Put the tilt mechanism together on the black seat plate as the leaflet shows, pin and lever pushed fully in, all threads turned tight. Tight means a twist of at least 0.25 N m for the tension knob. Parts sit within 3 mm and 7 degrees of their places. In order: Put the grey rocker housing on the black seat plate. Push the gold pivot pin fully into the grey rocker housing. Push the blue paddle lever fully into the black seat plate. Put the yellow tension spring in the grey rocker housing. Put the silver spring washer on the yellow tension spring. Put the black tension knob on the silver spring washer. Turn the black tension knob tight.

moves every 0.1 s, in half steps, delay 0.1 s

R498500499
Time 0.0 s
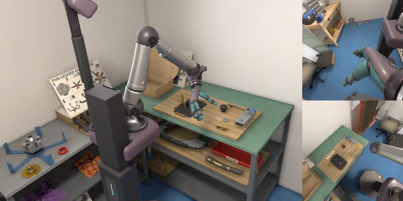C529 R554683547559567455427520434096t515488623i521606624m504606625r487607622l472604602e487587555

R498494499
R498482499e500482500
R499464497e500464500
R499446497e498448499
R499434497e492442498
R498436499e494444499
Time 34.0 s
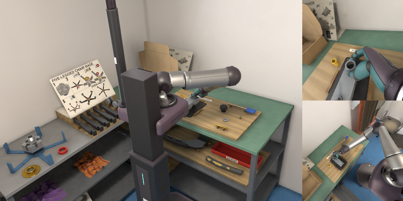C529 R555738686441571537562511578033t514522624i523568625m506570625r490543556l480538554e586651572

R499510497
R499510497
R499512497
R499512497
R499512497
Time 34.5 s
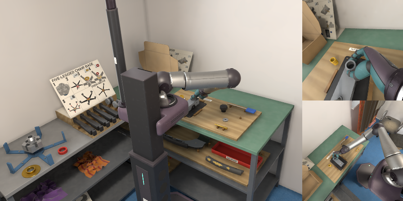C529 R555741686441571537562511578033t514522624i523568625m506570625r490543556l480538554e586654572

R497510498
R498506499
hold
hold
hold
hold
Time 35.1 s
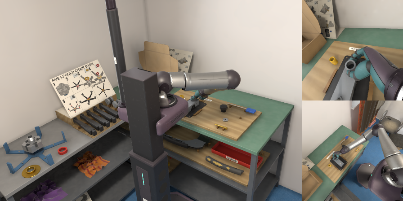C529 R555743686440571537562511578033t515521624i523568625m506569625r490543556l480538554e586656572

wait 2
R497504498500500500500t504516496i499493498m500493498l499500500
Rt499500500i500499500m500499500l500500501
Rt500498500i500502500m500502500l501500500
Rt500496500i500504500m500504500l501500500
Rt500491500i500511500m500511500r500499502l500500501
Rt500490500i500513500m500515501r500500504l500501503
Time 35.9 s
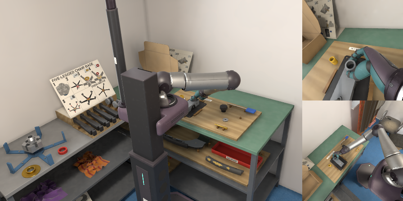C529 R555743686440571537562511578038t515518624i524571625m506571624r490543556l479538554e586657572

Rt500494500i500508500m500516501r500499505l500500503
R501502498t500499500m499513501r500499503
Rm499511501r500497504l500500501
Rl500501502
Rm500498500r500499504l500501501
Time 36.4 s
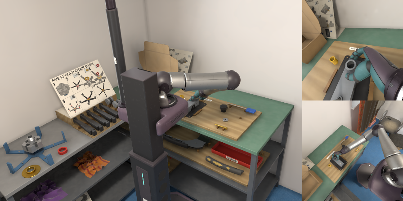C529 R555743686441571537562511578060t514511624i524582625m506588625r491541562l479538558e586657572

Rm500492500l500501501
R503490495
R509480489m500495500
R520468472
R534460448501500498500
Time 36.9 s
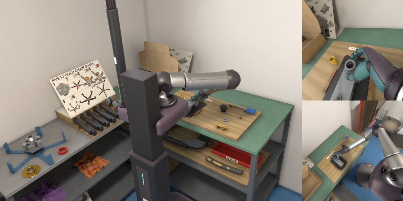C529 R555743686440571537562511578057t514511624i524582625m506584625r491540565l479539559e586656572

R547464421502502497500
R554480395500502496500
R558498377500502496500
R559508370501502494500
R558512368
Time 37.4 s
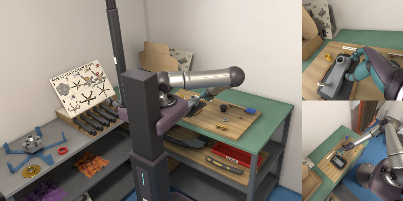C529 R565737670443573538563509577056t514511624i524582625m506582625r491540565l479539559e587646558

R558512369501502494500
R559512368501502494500
R558512369501502494500
R559512368501502494500e473466425
R559512368501502494500
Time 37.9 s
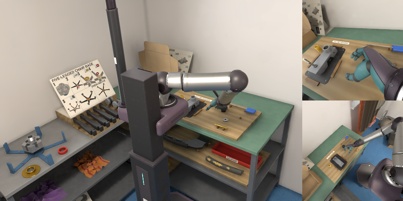C529 R577740643446574540565505576056t514511624i524582625m506582625r491540565l479539559e583641537

R559512368
R558512369500502496500
R558512369501502494500
R558512369501502494500
R552510380501502494500
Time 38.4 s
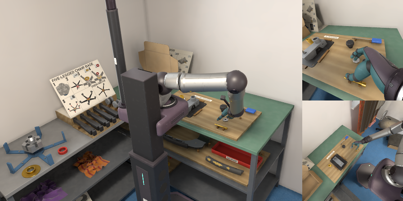C529 R590743617450576541566502575056t514511624i524582625m506582625r491540565l479539559e577635523

R544508398
R529506429501502498500
R515504460
hold
hold
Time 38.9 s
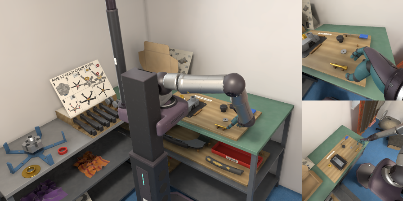C529 R599745597453577543567500574056t514511624i524582625m506582625r491540565l479539559e573635516

hold
hold
hold
R498498503
hold
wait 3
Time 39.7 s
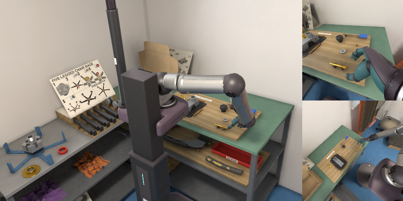C529 R599745597453577543567500574056t514511624i524582625m506582625r491540565l479539559e573635516

Ri500501500
Rt500495501i498507501m499490497
Rt500487501i495516501m499470480
Rt501481499i495517499m500465461
Rt501483498i494514497m501477457
Rm501492472
Rm501499490
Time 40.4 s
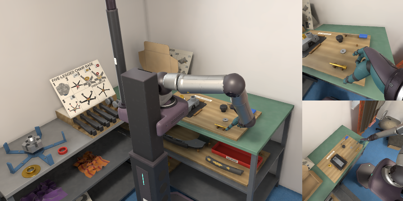C529 R599745597453577543567500574067t515492624i518602625m506545587r491540565l479539559e573635516

Rm500499496
hold
R494506503t500516501i500489501
R487516511t500517501
R479528518t500514501i500486501
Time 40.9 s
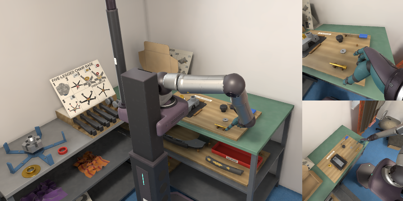C529 R599745598453577543567500574059t515497624i516598625m506543574r491540565l479539559e573635516

R474534522t499513500i499487500
R474536522t499514500i499487500
R475534520t500513500i500489500
R480526514498500499500t500510500i500488500
Rt500498500i500498500
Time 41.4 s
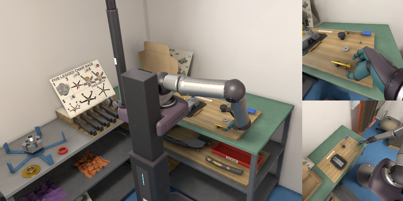C529 R594752602453577543567500574028t515518625i515579625m506543574r491540565l479539559e574642516

R494506503t501506499i501491499m500500499r500500499
Rt500503500i500495500m500501500r500500501
Rm500500501
Rt500503500i500497500m500500501
Rt501515496i502485496m500500498r499501498l500500498
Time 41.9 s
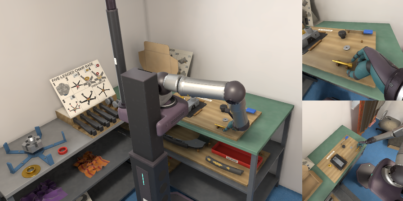C529 R593754602453577542567500574019t515523625i515570625m506543574r491540566l479539559e574644516

Rt500505499i500494499m500500499r499500499l501500500
Rt500497501i499504501m500500501r500500501l500500501
Rt499492502i498509502r500500501
Rt500495501i499505501l500500501
hold
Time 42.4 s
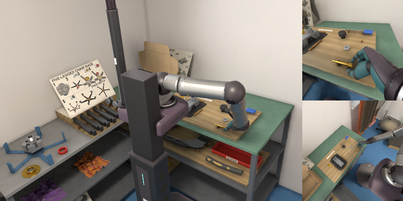C529 R593754602453577542567500574016t515525624i515569625m506543574r490540566l478539559e574644516

Rt500507500i500495500
Rt500506500
Rt500506500i500495500
Rt500504500i500495500
Rt500504500i501495500
Rt500504500i501494500
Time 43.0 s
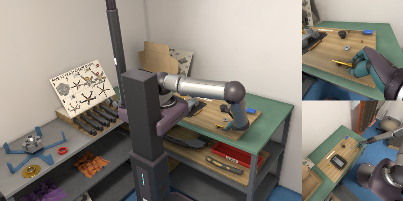C529 R593754602453577542567500574007t515531624i515563626m506543574r490540566l478539560e574644516

Rt500500499i501494500
Rt500504499i500496499m500500499
Rt501511497i501491496m500500497r500500498l501500498
Rt501517495i502486494r500500497
Rm500500497r500500497l501500497
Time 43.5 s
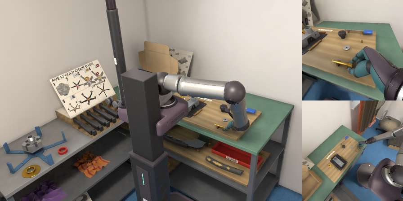C529 R593754602453577542567500574004t515533624i516559626m506544573r490540566l479539559e574644516

Rt502516495i503485495m500500497r500500497
Rt502514496i502488496m500500497r500500497l501500497
Rt501509498i501492498m500500497r500500497
Rt501507498i500494498m500500497r500500497l500500498
Ri501493498m500500497r500501497l500501498
